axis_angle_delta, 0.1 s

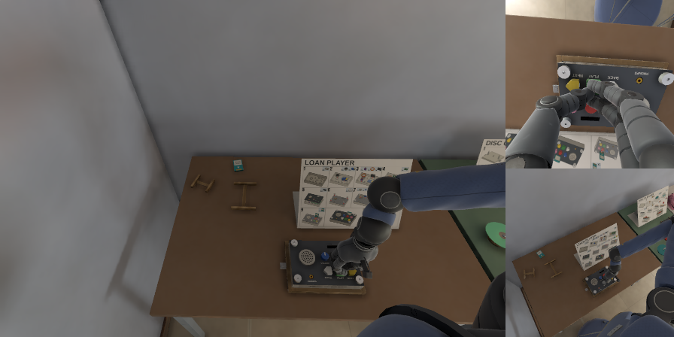R 362 -395 98, 0 0 -100, 24 97 0, 0, tips 0 -3 174, 15 4 176, -15 5 176. Base. Camera 132 -27 924, 66 -15 -74, -23 -97 0

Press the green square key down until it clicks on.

position: 0.1 0.4 -0.7; rotation: -0.30 0.93 0.19 0.1; gripper: 0.1; thumb: 0.0 1.7 -0.9; index: 0.0 -1.4 -0.6; middle: 0.0 -1.2 -0.6
base: 0.0 0.0 0.0
